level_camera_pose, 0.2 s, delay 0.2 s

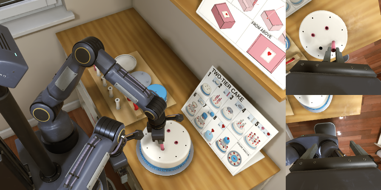R -101 906 414, 0 100 0, 47 0 -88, 110. L 63 1062 602, 13 99 -2, -6 -1 -100, 14. Base. Camera 1238, -1 78 62, 100 1 0
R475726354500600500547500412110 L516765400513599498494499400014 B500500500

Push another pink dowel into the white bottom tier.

R475727354 L517767400507600498494499400000
